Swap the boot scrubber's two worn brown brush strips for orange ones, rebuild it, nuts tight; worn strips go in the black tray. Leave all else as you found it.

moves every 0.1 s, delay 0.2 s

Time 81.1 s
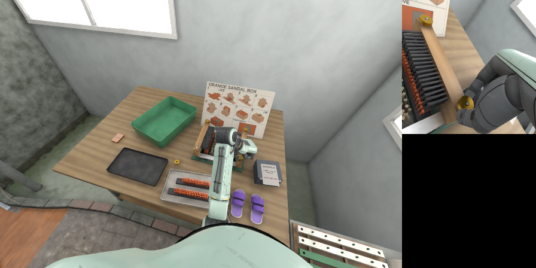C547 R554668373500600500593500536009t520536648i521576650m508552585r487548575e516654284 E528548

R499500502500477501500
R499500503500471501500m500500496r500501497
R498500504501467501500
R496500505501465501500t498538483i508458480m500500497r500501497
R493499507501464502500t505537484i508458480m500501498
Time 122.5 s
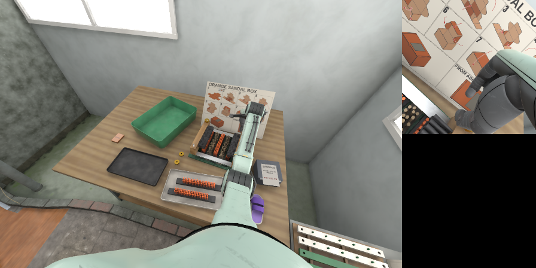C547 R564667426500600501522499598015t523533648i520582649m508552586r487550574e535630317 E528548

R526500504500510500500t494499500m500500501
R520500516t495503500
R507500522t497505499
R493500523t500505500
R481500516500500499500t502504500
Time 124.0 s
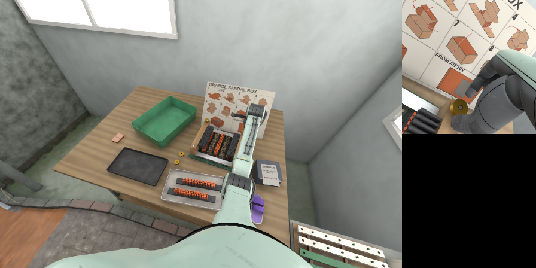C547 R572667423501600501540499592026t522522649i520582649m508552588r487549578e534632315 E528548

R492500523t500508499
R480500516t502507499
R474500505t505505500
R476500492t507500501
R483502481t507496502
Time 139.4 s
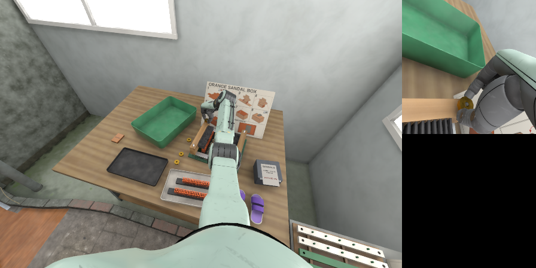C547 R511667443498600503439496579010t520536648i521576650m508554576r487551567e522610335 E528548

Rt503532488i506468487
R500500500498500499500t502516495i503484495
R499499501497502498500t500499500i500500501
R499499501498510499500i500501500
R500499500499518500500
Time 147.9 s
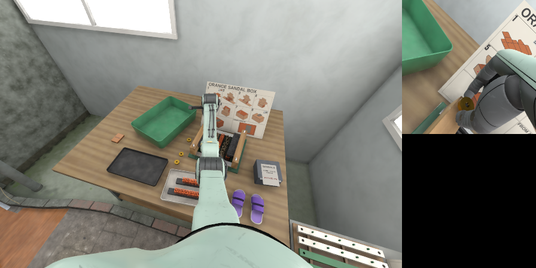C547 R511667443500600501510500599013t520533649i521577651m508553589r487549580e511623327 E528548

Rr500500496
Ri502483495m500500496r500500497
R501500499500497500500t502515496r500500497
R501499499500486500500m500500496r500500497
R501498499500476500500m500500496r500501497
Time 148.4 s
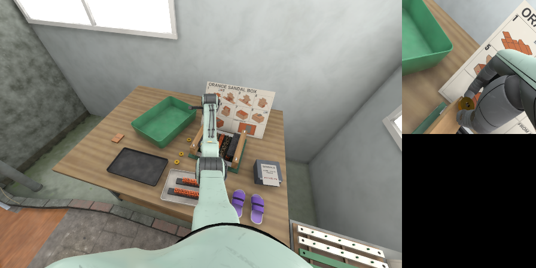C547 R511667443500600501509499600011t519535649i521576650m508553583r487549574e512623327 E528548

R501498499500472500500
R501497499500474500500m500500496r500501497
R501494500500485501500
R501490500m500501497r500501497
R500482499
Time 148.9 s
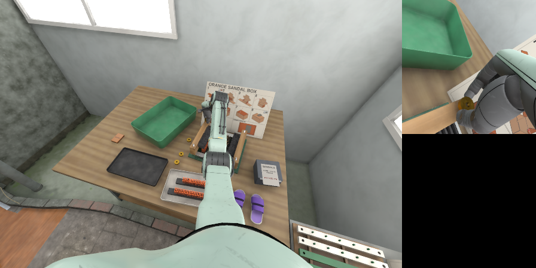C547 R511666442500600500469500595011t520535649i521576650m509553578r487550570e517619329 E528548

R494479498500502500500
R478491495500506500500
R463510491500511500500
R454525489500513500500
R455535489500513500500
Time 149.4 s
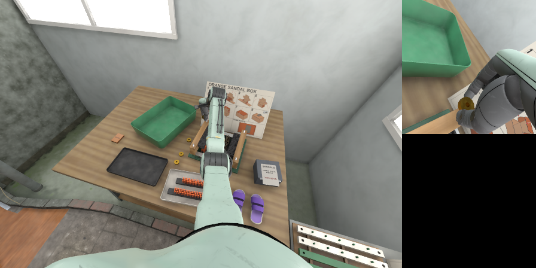C547 R505660441499600501474499596011t520535649i521576650m509554576r487551568e515619330 E528548

R469544492500509500500
R484548496500505500500
R495545499
R499536500
R500524500
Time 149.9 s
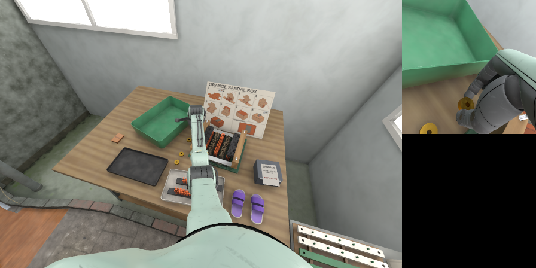C547 R488685437499600500491500600011t520535649i521576650m509554576r487551568e503629321 E528548

R500514500
R501506500
hold
hold
Rt501514496i502485495r500501500
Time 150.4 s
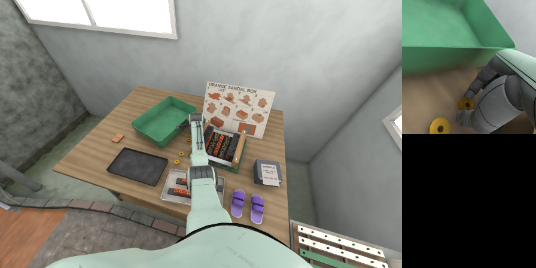C547 R488692437499600501491499600011t520534649i521576650m509554576r487551568e503629321 E528548

Rt501507498i501493498
Rt501500500i500501500r500499500
Rt501500500r500499500
Rt500499500i500501500
Ri500501500
Rt500499500i500502500
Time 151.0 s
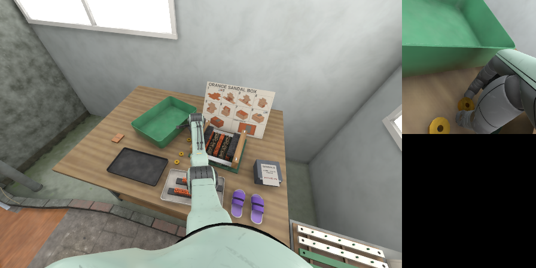C547 R488692437499600501491499600014t520533649i521577650m509554576r487550568e503629321 E528548

Rt500495500i499507500m500500501r500500501
Rt499492500i498511500m500499506r500499506
Rt499491500i498511500m500499507r500498509
Rt500493499i499509499m499500507r500498509
Rm499500507r500499506
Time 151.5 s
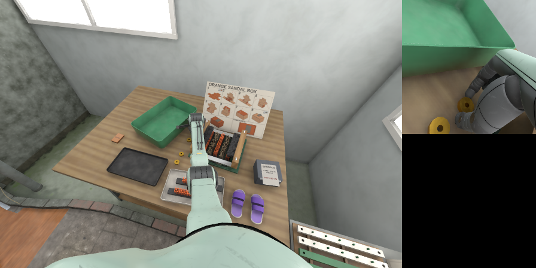C547 R488692437499600501491499600023t519527649i520584650m509553579r487550571e503629321 E528548

Rm500500506
R500494500t500503501i500498501m500499505r500500502
R500485500t500504501m500500503
R500475500i500496501
R500466500t500502500
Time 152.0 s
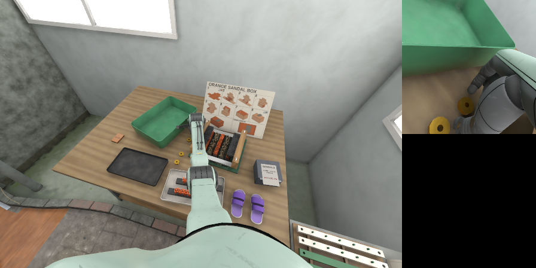C547 R488691437499600500491500600030t519522648i519591649m508553588r487548579e503629321 E528548

R500461500t500508499i501491499m500500498r500501498
R500460500t500501500i500498500m500500501r500500501
R500467500m500500501r500500501
R500477500
R500488500
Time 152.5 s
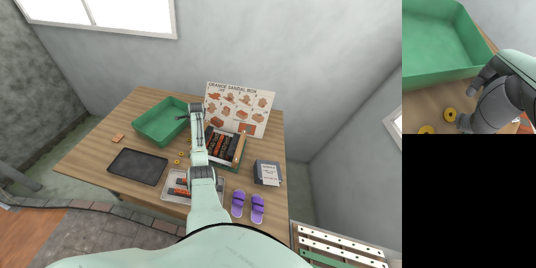C547 R488673437499600501491499600019t520530648i520583650m508552588r487549578e503629322 E528548

hold
hold
R500500500
Rt500498500i500502500m500500501
Rt500489502i500512502m499500514
Rt500475502i503525502m498519542
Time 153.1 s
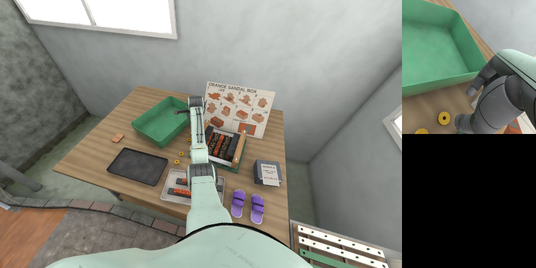C547 R488666437499600501491499600023t519527649i519586650m508552590r487548580e503627323 E528548

Rt501470500i507527500m498553555
Rt500471497i510523497m499569544
Rt500481497i507516497m502549519
Ri505510498m502523502
Ri502505499m502511499
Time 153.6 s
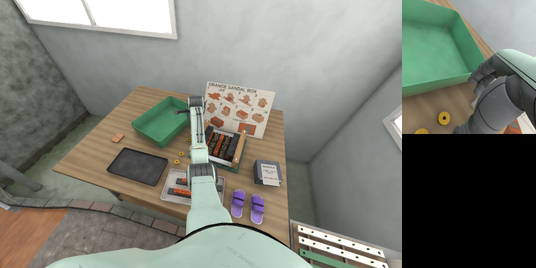C547 R488666437499600500491499600100t520493649i528618651m506608650r487548580e503627323 E528548

hold
Rt500505501i500497501m500497500
R502494498500498499500t500509501i500493501m500490500
R504488495500494499500t500509501i500490500m500487500
R508490490501485499500t500506501i500490500m500495501
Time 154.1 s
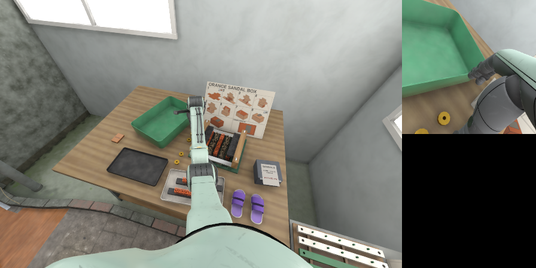C547 R488666437500600500490500600114t519490648i530624650m508621649r487548580e503627323 E528548

R513496484501476498500t500505500i500497499m500496500
R517500481502471498500t500504500i500497500
R518500480502469498500i500497500m500498500
R518501479501468498500m500498500
R518500479501468498500t500506500i500495500m500497500r500500498
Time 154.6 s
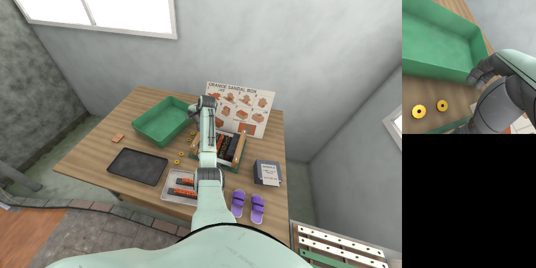C547 R495663429503600504453498588093t520500649i530613650m508611649r487548580e509630321 E528548

R519501478501467497500t500501500i501500500m500501500r500500499
R519501478501467497500i500501500m500501500r499500500
R515503484501475499500i500502500r500500501
R509507491500486500500
R503507496499493500500
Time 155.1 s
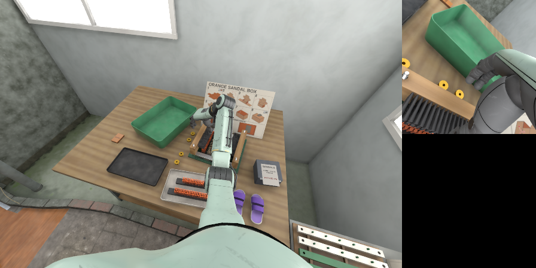C547 R505663418504599510411499546089t520502649i531610650m508610650r486548579e519629321 E528548

R501503499
hold
hold
R501506500500501499500
R501514500
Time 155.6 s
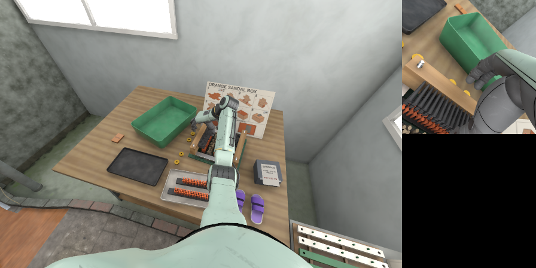C547 R506666416503599510407499537090t520502649i531611650m508610650r487548580e522628322 E528548

R501518499
R501517500
R500515500
R500512500
R500507499
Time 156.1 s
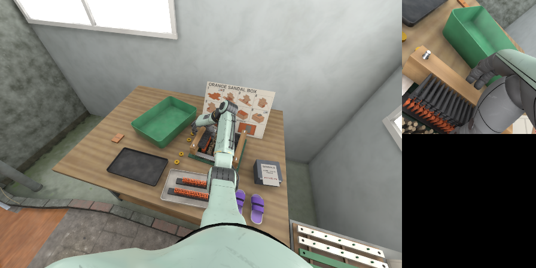C547 R507673416504599510407500538090t520502649i531611650m508610650r487548580e521629320 E528548

R500502499500500499500
hold
hold
Rt500501500i500498500m500498500
Rt500504500i500495500m500495500
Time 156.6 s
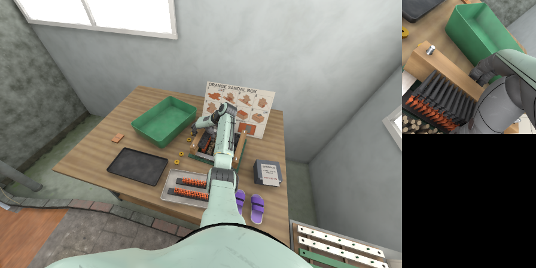C547 R507676416505599510407501538090t520502649i531611650m508610650r487548580e521630320 E528548

Ri500495500m500495500
Rt500504500i500495500m500495500
Rt500504500i500495500m500495500
Rt500504500i500495500m500495500
Rt500504500i500495500m500495500
Rt500504500i500495500m500495500
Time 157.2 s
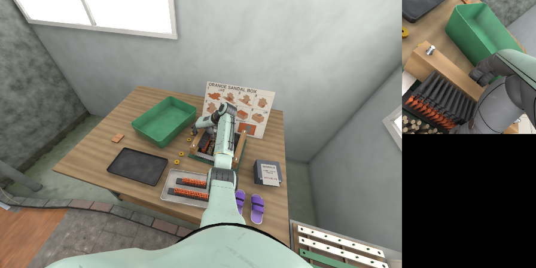C547 R507676416505599510407501538077t520507649i530603650m508603650r487548580e521630320 E528548

Rt500504500i500495500m501500500
Rt500504500i500499500m500501500
Rt500504500i500501500
Rt500508500i500496500m500495500r500500499
Rt501517499i499490500m500490499r500500496
Rt501525497i499485499m500486498
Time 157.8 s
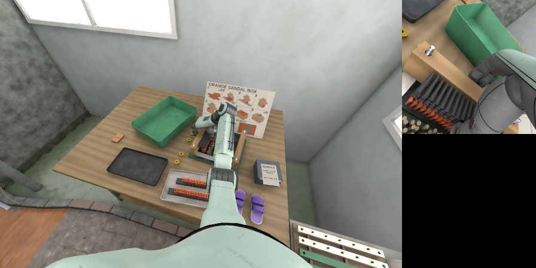C547 R507676416505599510407501538069t520512649i531600650m508601650r487548580e521630320 E528548

Rr500500496
Rt501526496i499485498m499486497r500500497
Rr500500497
Rr500500497
Rr500501497
R500498500
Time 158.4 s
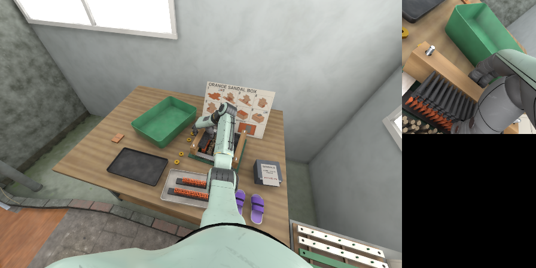C547 R506676416505599510407501538065t520514649i531598650m508598650r487548574e521630320 E528548

R501491500r500501497
R501481500500500499500
R501474500
R500472499r500501498
R501471499
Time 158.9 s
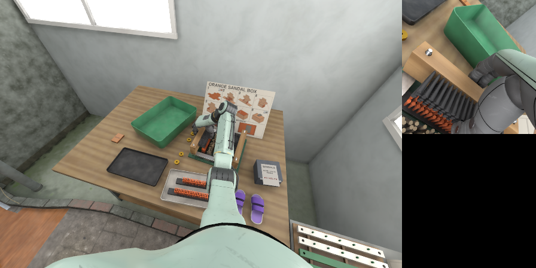C547 R507672416505599510407501538065t520514649i530598650m508598650r487550570e521629320 E528548

R501471500
R500470500r499501499
R496472498
R476482494
R455493489
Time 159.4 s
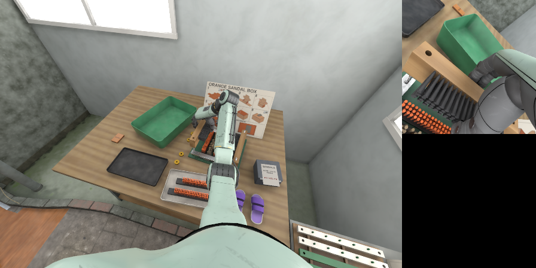C547 R506656416506599510407502538065t519514649i530598650m508598650r486551567e521626323 E528548

R442500487500499500500
R438502486
R438502485500499500500
R440502485500498500500
R440502485
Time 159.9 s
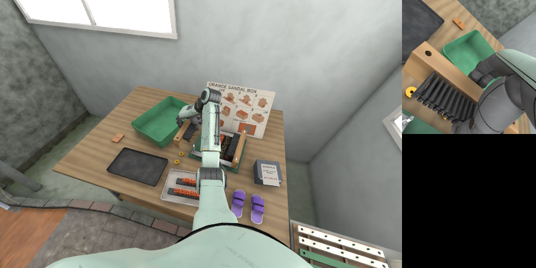C547 R483653410506599510407502537065t519514649i530598650m508598650r486551567e510631320 E528548

R439502486500499501500
R439502486500499501500
R440502485500499501500
R440502485500498501500
R440501486
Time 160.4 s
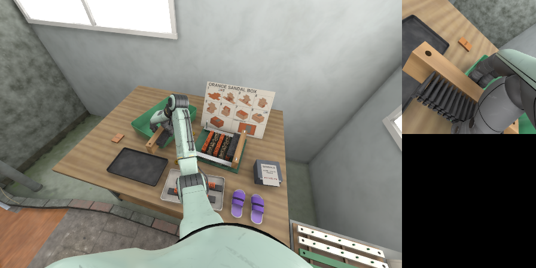C547 R446655401506599510406502535065t519514649i530598650m508598650r486551567e491634314 E528548

R440501486
R439502485501499501500
R439502485
R440502486501499500500
R440501486500498501500
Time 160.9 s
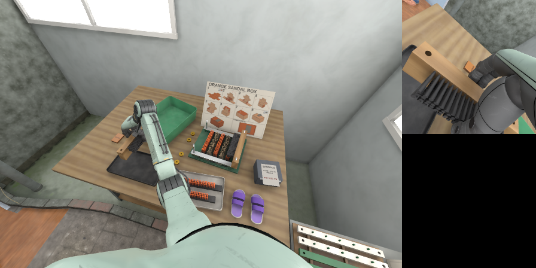C547 R415657394505599510406502533065t519514649i530598650m508598650r486551567e478631312 E528548

R440501486500498501500
R440501486
R441503486501499501500
R448512488
R457521490
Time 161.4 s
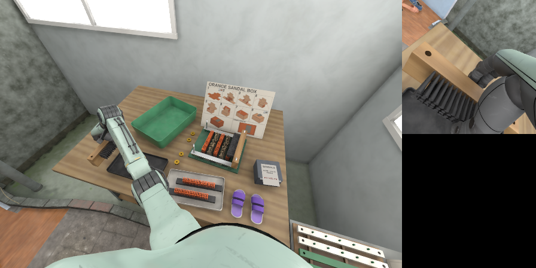C547 R378659385506599510405503530065t519514649i530598650m508598650r486551567e456619310 E528548

R473534494
R488545498
R498544500
R501533501
R502521501
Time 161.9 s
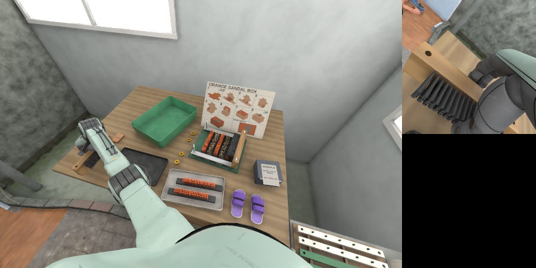C547 R362675381506599510405503530065t519514649i530598650m508598650r486551567e449612310 E528548

R502512501
R501505501
hold
R501502500500499500500
hold
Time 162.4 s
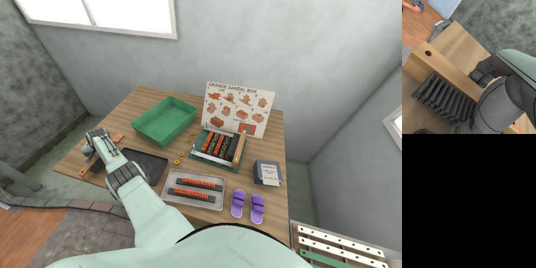C547 R361686381505599510405501530065t519513649i530597650m508598650r486551567e447610311 E528548

hold
Rt502523497i499488499m500489498
R501503500t501510500i500495500m500496500
Rt500499500i500501500m500500501
Rm500501500
Ri500501500
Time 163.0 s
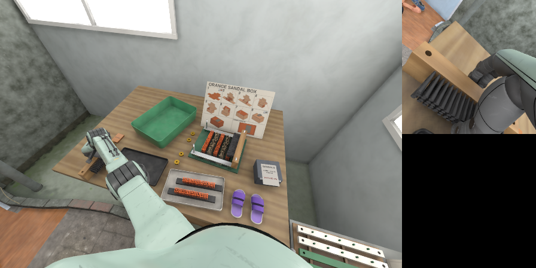C547 R361685382504599511404501529066t520513649i530598650m508598650r486551567e447609311 E528548

Rt500499500i500501500m500501499
Rt500498500i500502500m500502500
R501500499t500494500i500506500m500506500r500499502
Rt500492500i500509500m500509500r500499506
Rt500492500i500509500m500509500r500499508
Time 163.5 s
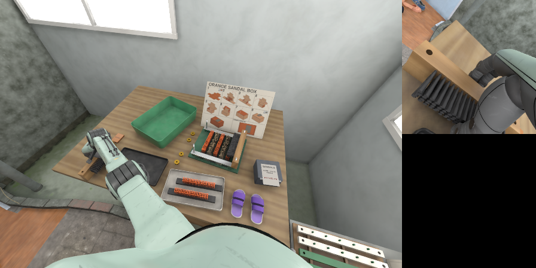C547 R362686381505599510404501529072t519510649i530600650m508601650r486551567e448609311 E528548

Rr501499506
Rr501499506
Rr501498505
Rr500499504
hold
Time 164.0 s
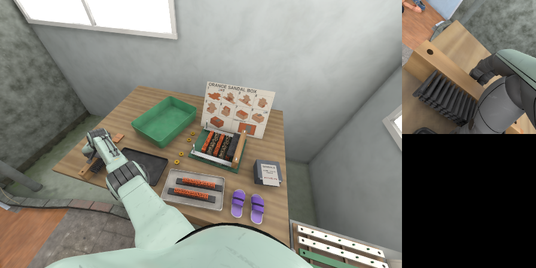C547 R362686381505599510404501529090t519501649i531610650m508610650r487549575e448610311 E528548

hold
R500499500
R500489500
R500477500
R507472501
R517474501
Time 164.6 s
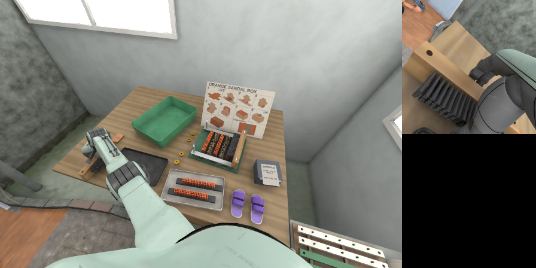C547 R362684381505599510404501529090t519501649i531610650m508610650r487548579e448611310 E528548

R523477501
R532484503500501500500
R543491504
R551495504499501499500
R557495505
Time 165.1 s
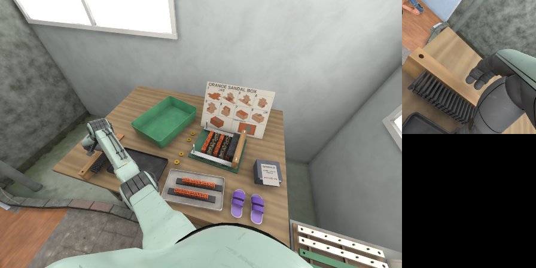C547 R374671382504599511405501530090t519501649i531610650m508611650r487548579e460625307 E528548

R561495505
R562495505499501500500
R563495505
R563495505
R562495505499501499500
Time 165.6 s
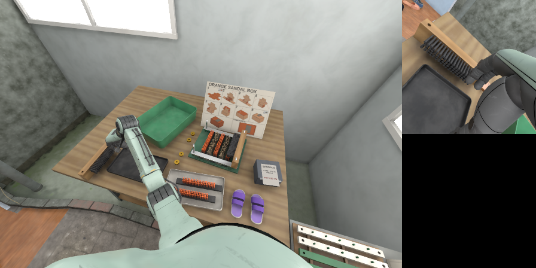C547 R406668385504599511405500531090t519501649i531610650m508611650r487548579e477638304 E528548

R562495506
R562495506499501499500
R563494505
R563495505
R562494506499501499500
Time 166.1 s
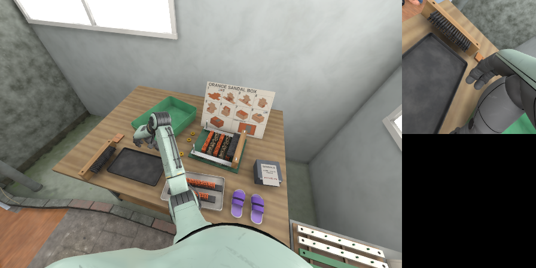C547 R436665388504599511405500532090t519501649i531610650m508611650r487548579e490643303 E528548

R562494506
R563495505
R563495505500501500500
R562494505
R562494505499501499500
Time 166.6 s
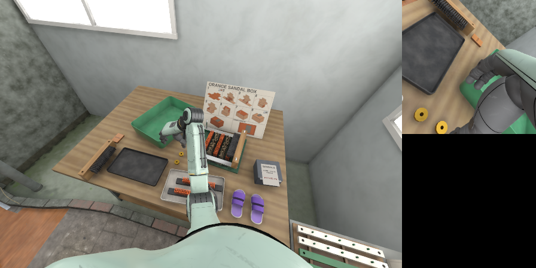C547 R471661390504599510406501533090t519501649i531610650m508611650r487548579e505644304 E528548

R562494506499501499500
R562494506
R562494505500501500500
R561494505
R561494505500501499500
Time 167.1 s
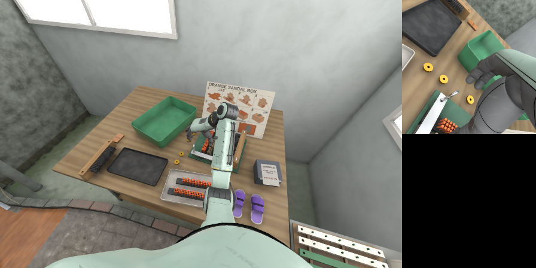C547 R505658393504599510406500535090t519501649i531610650m508611650r487548579e520641307 E528548

R561494505
R561494505500501499500
R556500504
R544513503500501499500
R530523502
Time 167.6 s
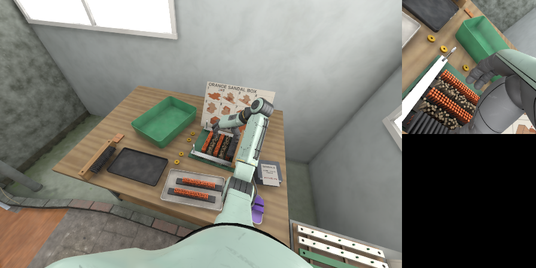C547 R542655397504599510407500536090t519501649i531610650m508611650r487548579e540631313 E528548

R514524501
R504519501
R500509500
R500501500500500500500
hold
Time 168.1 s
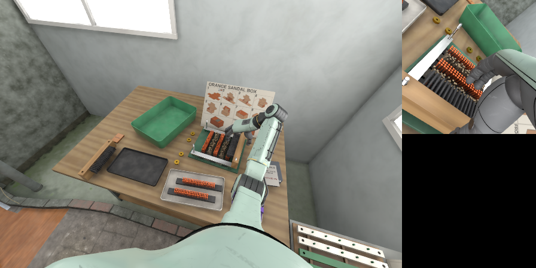C547 R553665397504599510407500537090t519501649i531610650m508611650r487548579e543630312 E528548

hold
R499508501
R499515501
R499518500
R500518500
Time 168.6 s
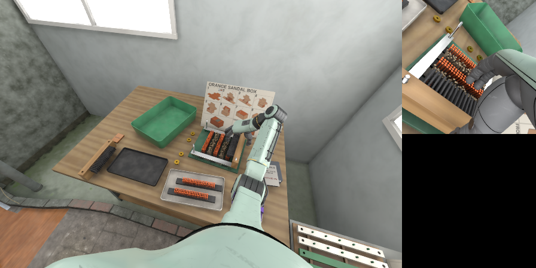C547 R553666398504599510407500537090t519501649i531610650m508611650r487548579e543631312 E528548

R500517499
R500513500
R499507500
hold
hold
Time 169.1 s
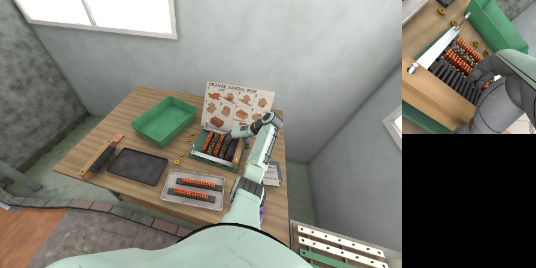C547 R553675398504599510407500537090t519501649i531610650m508611650r487548579e543632310 E528548

hold
Rt500502500i500498500m500498500
Rt500505500i500495500m500495500
Ri500495500
Rt500505500i500495500m500495500
Rt500505500i500495500m500495500
Ri500495500m500495500
